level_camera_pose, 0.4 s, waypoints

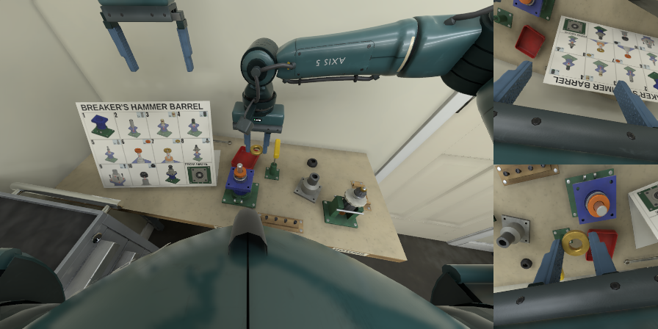R 27 320 329, 1 100 1, -99 1 13, 35. L -182 137 393, 0 100 0, -100 0 0, 110. Base. Head 0 50. Camera 544, 0 77 64, 100 0 0
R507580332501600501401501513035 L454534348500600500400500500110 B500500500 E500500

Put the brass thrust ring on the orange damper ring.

R495584330500600501400500503001 B501500500 E500499
